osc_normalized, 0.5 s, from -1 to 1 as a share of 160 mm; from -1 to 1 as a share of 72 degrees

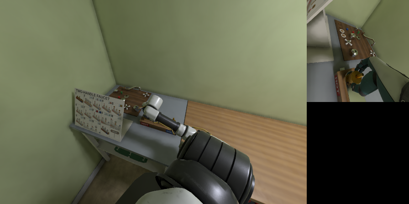R 429 -415 104, 1 1 -100, 92 -38 0, 34, tips 15 22 124, 24 72 125, 6 71 125, -10 41 57, -22 41 51. Base. Head -48 42. Camera 47 -69 689, 50 -55 -67, -74 -67 0

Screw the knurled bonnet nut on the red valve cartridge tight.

[-0.002, 0.006, -0.001, 0.003, 0.005, -0.360, 0.18, -0.010, -0.076, 0.012, 0.005, 0.059, 0.007, 0.000, 0.058, 0.013, 0.009, -0.002, 0.001, 0.000, 0.000, 0.000, 0.000, 0.000, 0.000, 0.000, 0.000]
